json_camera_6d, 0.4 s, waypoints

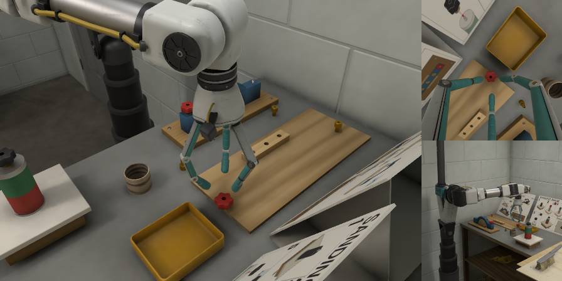R 22 72 625, 6 79 61, -75 -37 54, 46, tips 0 -29 199, 26 14 199, -26 15 199. Camera 517, -4 -79 -62
{"arm": {"position": [0.022, 0.072, 0.625], "rotation": [-0.653, 0.492, -0.575, -0.755, -0.366, 0.544], "gripper": 0.046, "thumb": [0.000, -0.029, 0.199], "index": [0.026, 0.014, 0.199], "middle": [-0.026, 0.015, 0.199]}}

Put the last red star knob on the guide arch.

{"arm": {"position": [0.024, 0.083, 0.621], "rotation": [-0.605, 0.506, -0.615, -0.796, -0.351, 0.494], "gripper": 0.046, "thumb": [0.000, -0.029, 0.199], "index": [0.026, 0.014, 0.199], "middle": [-0.026, 0.016, 0.199]}}
